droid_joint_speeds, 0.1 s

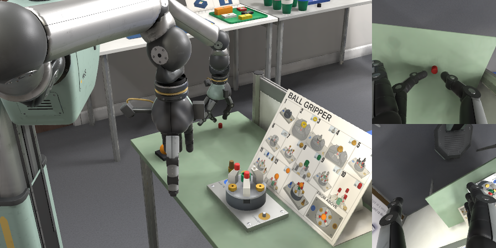R joints 151 62 -130 138 -82 29 69, 361 -301 396, 0 0 -100, 0 100 0, 126, tips 0 -75 145, 23 74 147, 0 74 147, -23 74 147. L joints 80 67 -120 69 -52 10 -54, 452 592 45, -1 -1 -100, 87 50 -1, 27, tips 0 23 145, 23 -100 131, 0 -21 147, -23 -99 132. Torso joints 812. Base. Camera 440 -1092 897, -6 88 -46, 100 5 -4

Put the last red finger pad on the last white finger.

[0.00, 0.00, 0.00, 0.00, 0.00, 0.00, 0.00, 0.00, 0.000, 0.000, 0.000, 0.000, 0.000, 0.000, 0.000, 0.000, 0.000, 0.000, 0.000, 0.000, 0.00, 0.00, 0.01, 0.03, 0.00, -0.02, 0.02, 0.79, 0.000, 0.000, 0.000, 0.000, 0.000, 0.000, 0.000, 0.000, 0.000, 0.000, 0.000, 0.000, 0.000, 0.000, 0.000, 0.00]
